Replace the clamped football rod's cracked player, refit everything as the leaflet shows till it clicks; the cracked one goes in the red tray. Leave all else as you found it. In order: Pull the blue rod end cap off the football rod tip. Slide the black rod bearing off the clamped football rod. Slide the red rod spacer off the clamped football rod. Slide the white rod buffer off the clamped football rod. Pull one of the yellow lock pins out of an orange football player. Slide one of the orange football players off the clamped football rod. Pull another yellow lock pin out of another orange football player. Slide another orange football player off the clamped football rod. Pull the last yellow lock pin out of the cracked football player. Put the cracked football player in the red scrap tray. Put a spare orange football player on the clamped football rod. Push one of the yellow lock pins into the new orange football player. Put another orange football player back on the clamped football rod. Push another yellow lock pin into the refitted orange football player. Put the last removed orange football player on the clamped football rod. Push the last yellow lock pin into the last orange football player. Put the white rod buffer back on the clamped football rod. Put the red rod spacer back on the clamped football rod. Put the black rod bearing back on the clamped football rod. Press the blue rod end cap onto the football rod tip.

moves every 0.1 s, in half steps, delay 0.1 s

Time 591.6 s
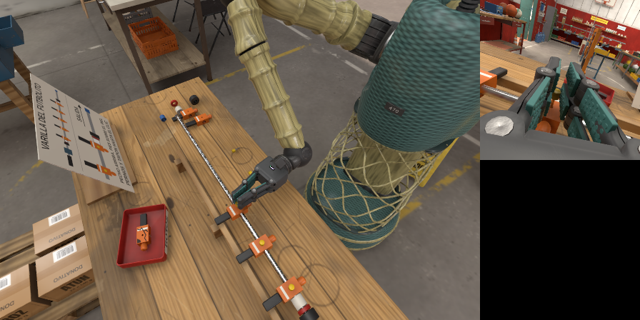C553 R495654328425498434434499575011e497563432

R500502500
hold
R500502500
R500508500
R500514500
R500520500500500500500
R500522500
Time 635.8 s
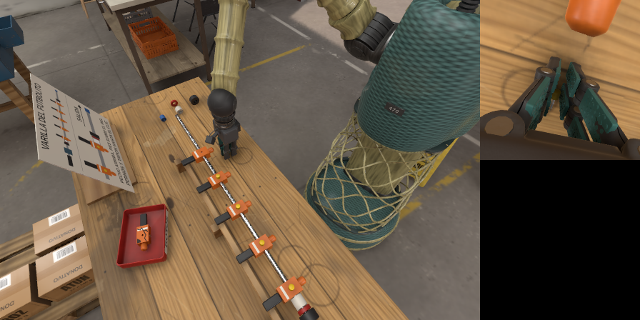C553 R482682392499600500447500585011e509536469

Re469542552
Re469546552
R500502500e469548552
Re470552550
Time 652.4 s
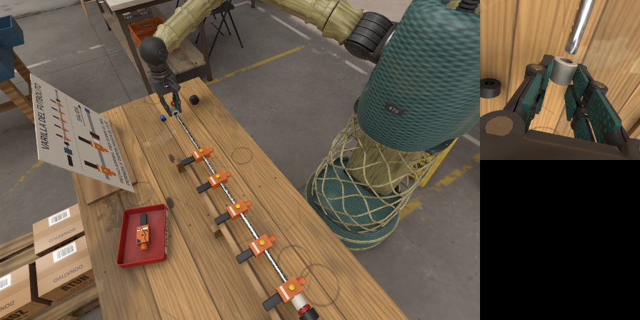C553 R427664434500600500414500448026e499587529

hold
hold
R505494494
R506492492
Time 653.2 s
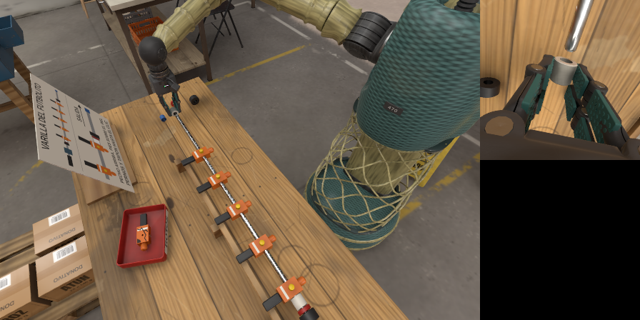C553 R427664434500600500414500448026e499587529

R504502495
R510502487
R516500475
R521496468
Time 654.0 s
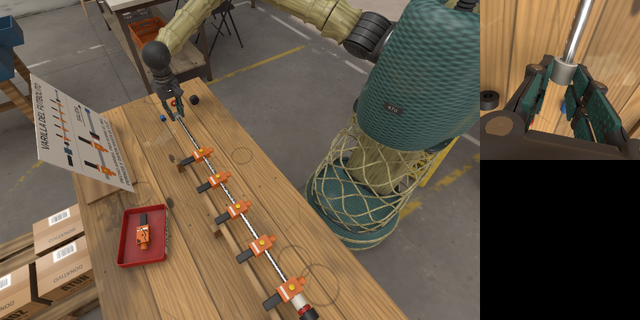C553 R432664427500600500414500448026e498584525

hold
hold
hold
hold
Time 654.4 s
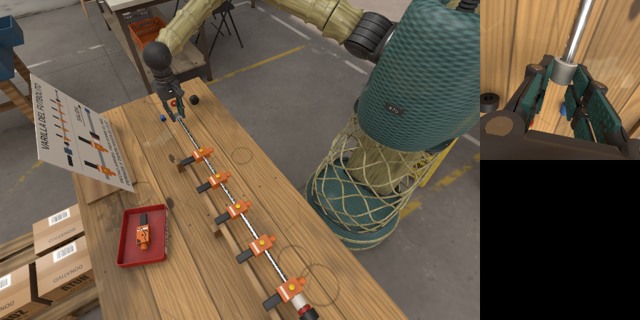C553 R432664427500600499414500448026e498584525

R501500498
hold
hold
R507500490
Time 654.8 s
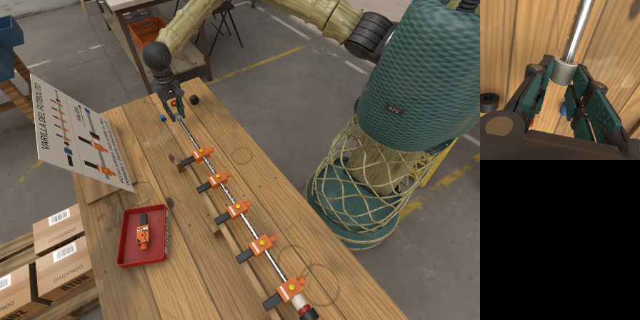C553 R432664427500600499414500448026e498584525

R515500476
R528500456
R538500439
R545500429
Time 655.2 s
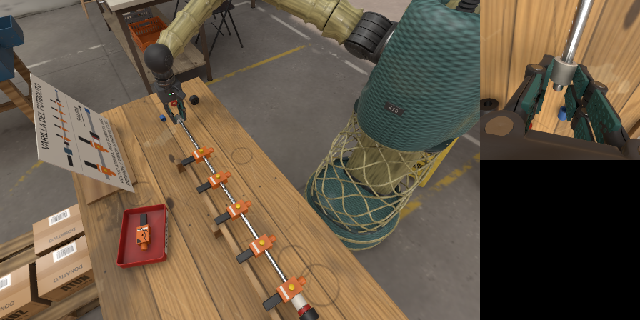C553 R436664420500600499414500448026e496581520

R548502426
R549502424
R549502424
R549502424
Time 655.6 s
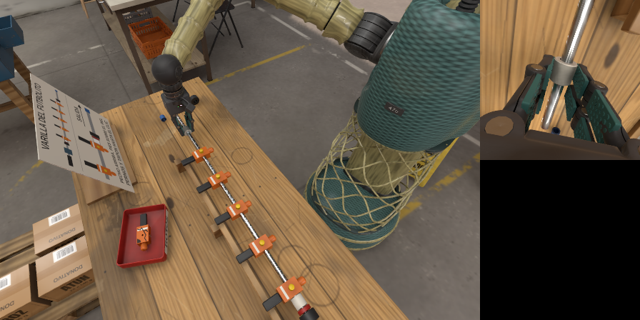C553 R445664404499600500414499449027e494576509

R547502428
R536502442501500498500
R527502458
R519502472
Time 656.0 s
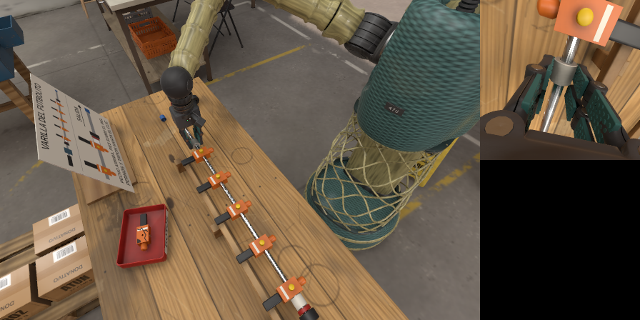C553 R454664390500600500414500449026e492572498

R513502482
R507502490
R505502496500500500518
hold
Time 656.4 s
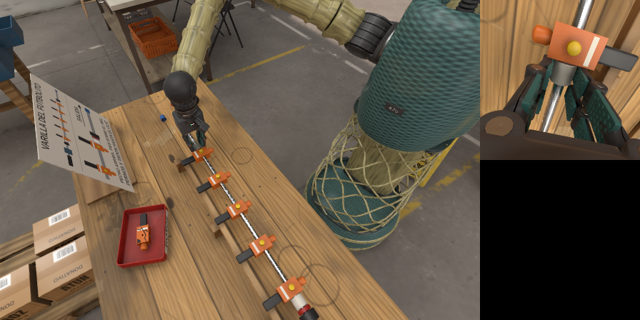C553 R456664387500600500414500449026e492571496

hold
hold
hold
hold
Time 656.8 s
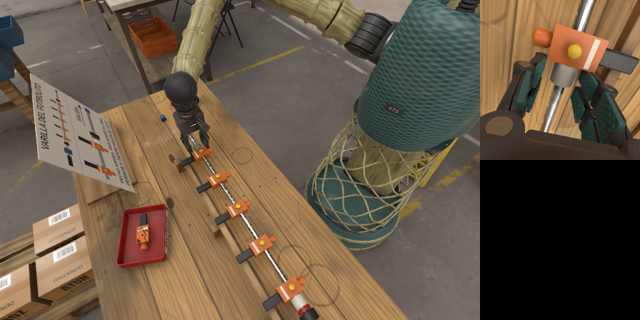C553 R456665387500600500414500449045e492571495

R500498500
hold
R499498502
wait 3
R500486500
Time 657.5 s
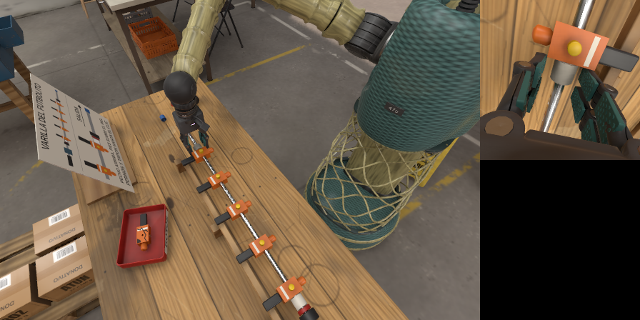C553 R456665387500600500414500449045e492571496

R499472502500500500504
R495458514
R487454530
R474464555
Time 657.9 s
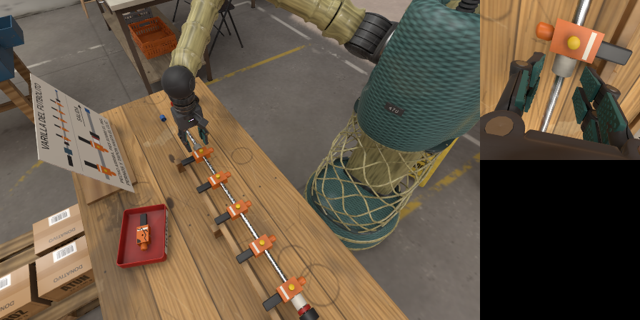C553 R455658389500600500414500449049e493570500

R462484574
R455494586
R455498591
R455498594
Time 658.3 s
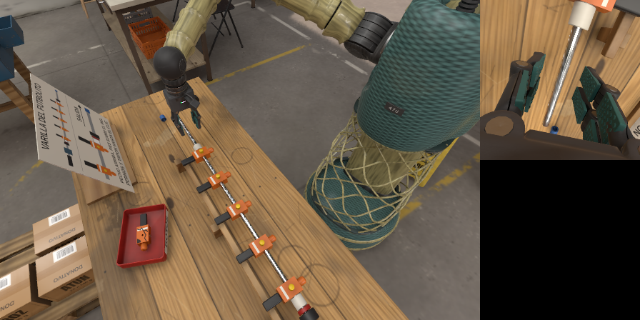C553 R446655406500600500414500449049e496575515

R456500592
R455498591
R453500592
R453498592
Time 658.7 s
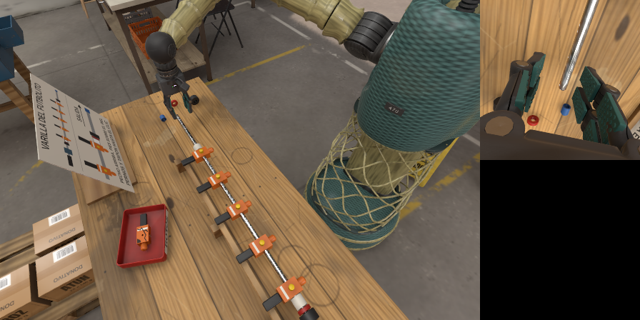C553 R436655426500600499414500449049e500583529

R456498592
R455498594
R453500592
R455498591
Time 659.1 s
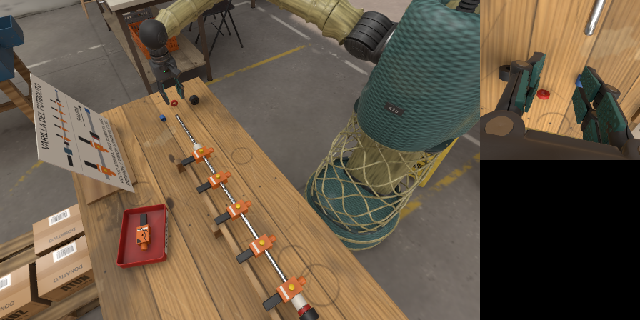C553 R426655447500600499414500449049e505591539

R456500589
R463512577
R470528560
R482548534
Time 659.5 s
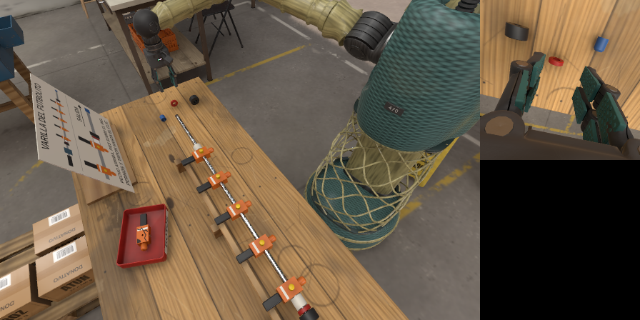C553 R417657465501600499414500449049e507598545

R493560512
R502552501
R505532496
R508510493
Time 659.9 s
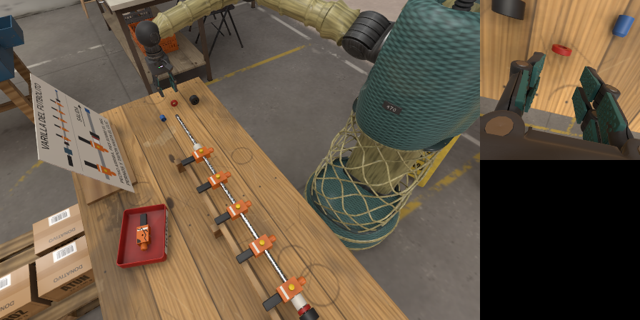C553 R415669470501600500414501449049e507600546

R508500493
hold
hold
hold
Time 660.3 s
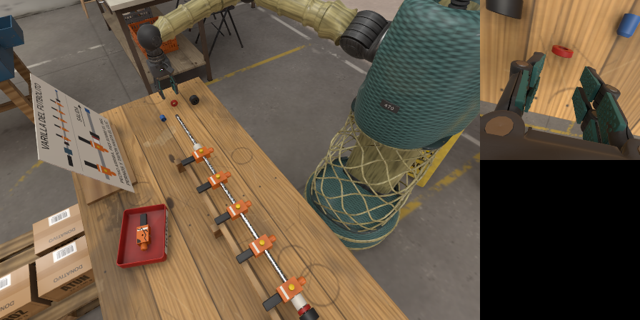C553 R415670469500600500414500449049e507600546

hold
R505498494
R505500494
R505500496
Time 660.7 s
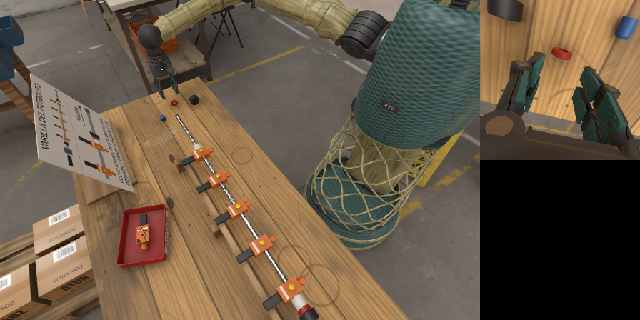C553 R416670468500600500414500449049e507599546

R503502500
hold
hold
R499514504
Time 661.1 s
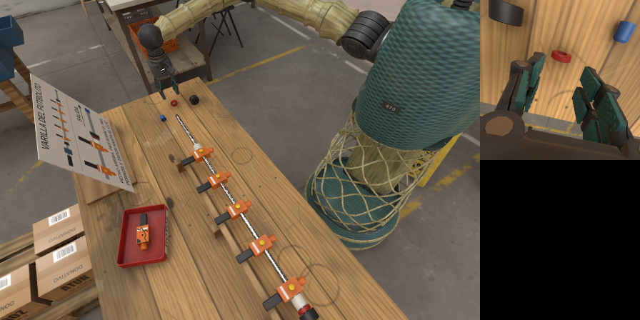C553 R416669468500600500414500449049e507600546

R502528507
R502542507
R501550506
R500542503
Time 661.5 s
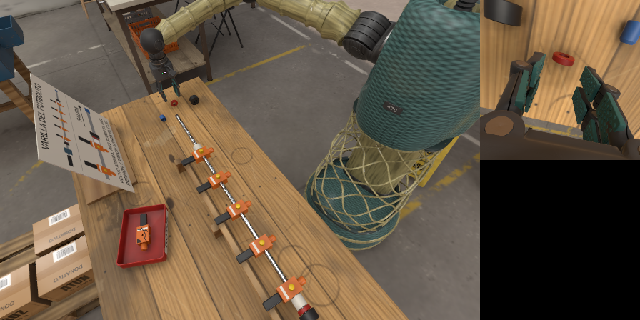C553 R417676469500600501414500449049e507602546

R500528503
hold
hold
R502498497499500502460
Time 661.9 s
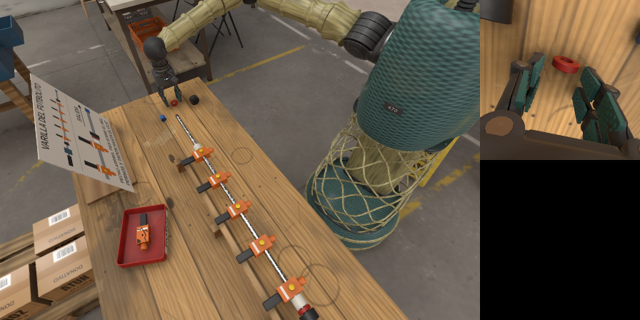C553 R416681469500600500414500449049e507602546

R502498497499500502460
R504498498500500500460
R504498498500500500469
hold
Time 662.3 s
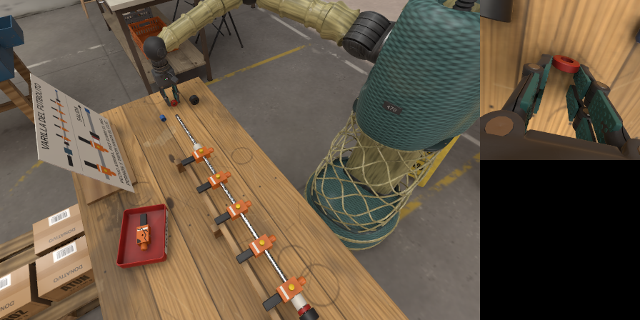C553 R416681470500600500414500449030e507603546

hold
hold
hold
hold
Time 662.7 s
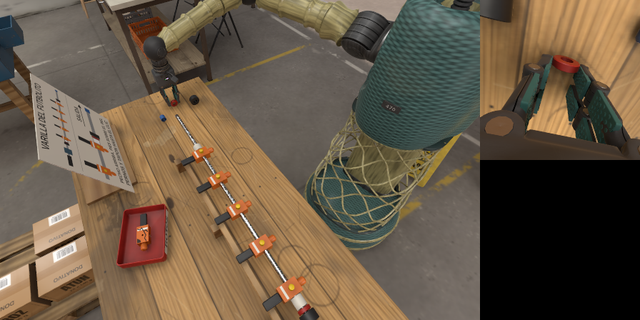C553 R416681469500600500414500449030e507603546

hold
hold
hold
R502488501
R501470498
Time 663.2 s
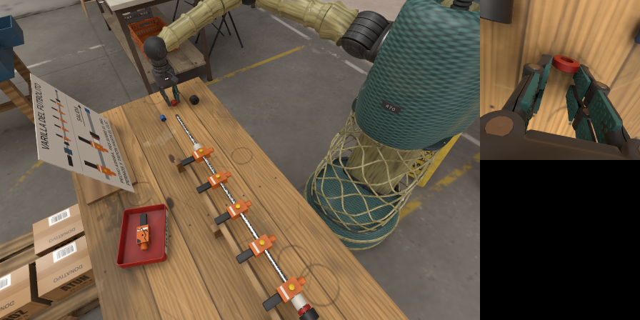C553 R417681469500600500414500449030e507603547

R503448492
R507436480
R515446454
R521466428
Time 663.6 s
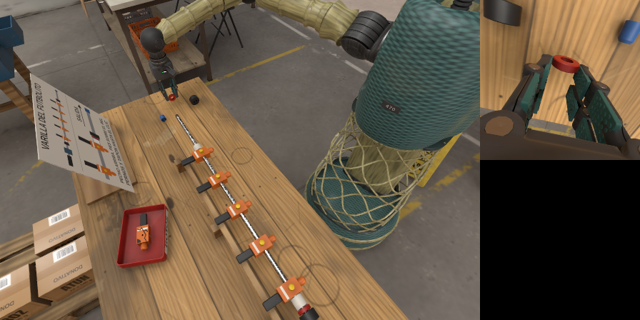C553 R417669466500600499414499449030e507599545

R525482406
R528492396
R531496401
R529496417
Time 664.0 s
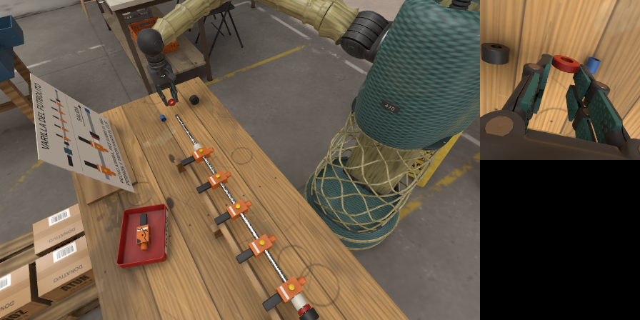C553 R422666447500600501414500449030e501588533

R523498442
R515502466
R505504486
R498506503
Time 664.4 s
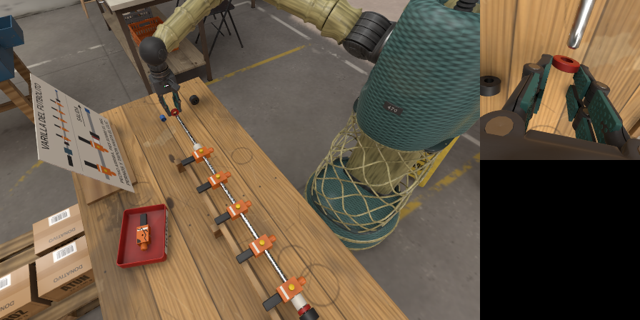C553 R428664434499600500414500449030e499585528

hold
hold
R502496497500498500500
hold
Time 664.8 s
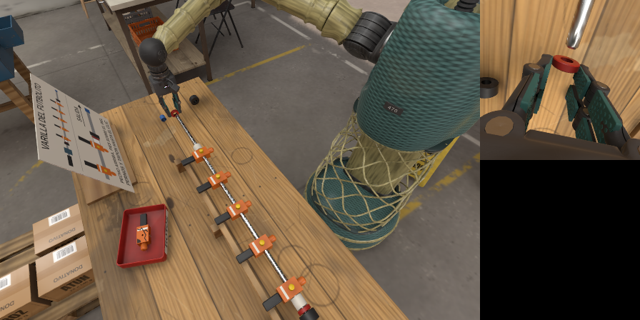C553 R426666436500600499414500449030e499586529

R507494490
R511494486
R514496481
R514498478
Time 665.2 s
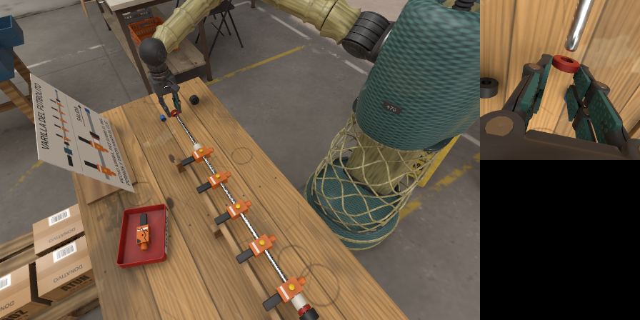C553 R427665434500600499415500448030e499584527

R514500478
R513500480
R512502481
R509502484
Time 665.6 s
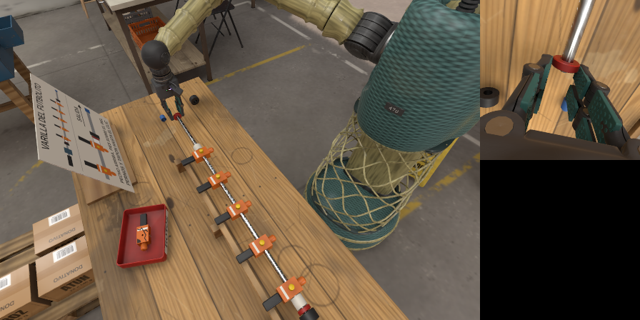C553 R431665428500600500415500448030e498583525

R507500488
hold
hold
hold
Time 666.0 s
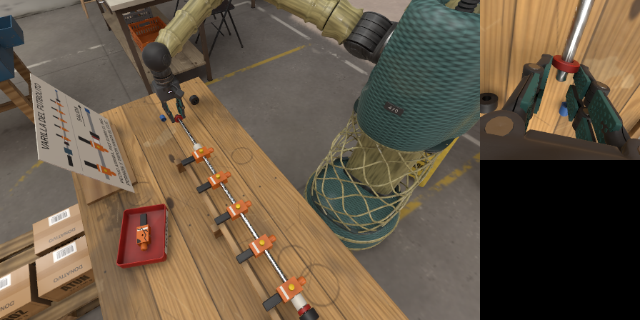C553 R432665427500600499415500448030e498583524

hold
hold
hold
R500498500
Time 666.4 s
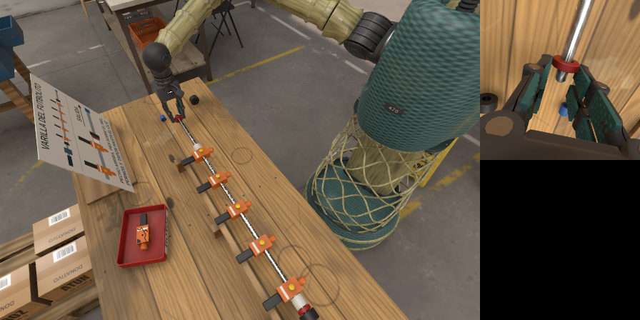C553 R432665427500600499415500448030e498583524

hold
hold
hold
R508498489
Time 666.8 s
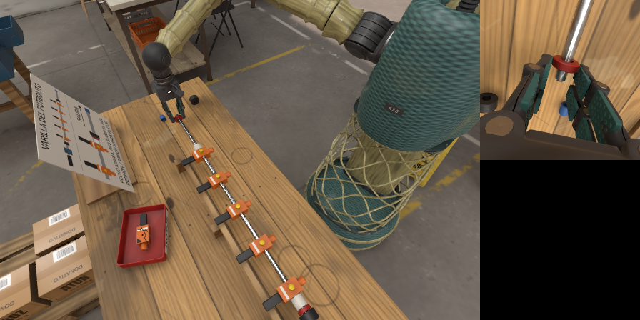C553 R431665427500600499415500448030e498583524

R516498475
R529500454
R541500436
R547500423
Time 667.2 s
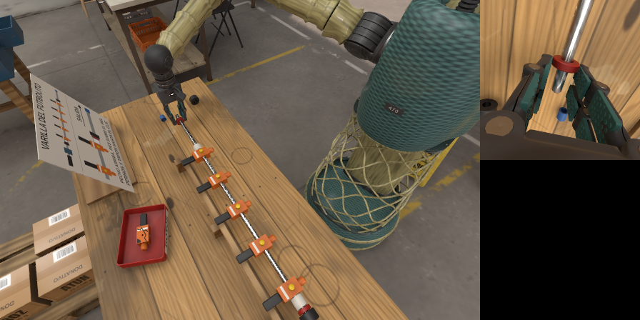C553 R436665420500600500415500448030e496580519

R550500420
R550500420
R547500423
R540500437
